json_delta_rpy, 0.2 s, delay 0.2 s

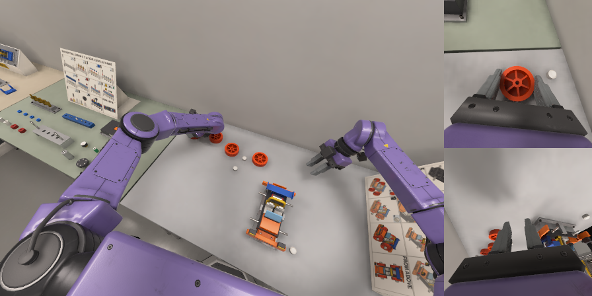R 557 -213 953, -16 39 -91, -92 -38 0, 30. L 668 347 876, 27 66 -70, 92 -38 0, 67. Base. Camera 122 23 1521, 59 19 -79, 30 -95 0

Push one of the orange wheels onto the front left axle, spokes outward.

{"left": {"position": {"x": -2.5, "y": -1.9, "z": 18.6}, "rotation": {"roll": -0.8, "pitch": 0.0, "yaw": 0.0}, "grip": 0.60}}
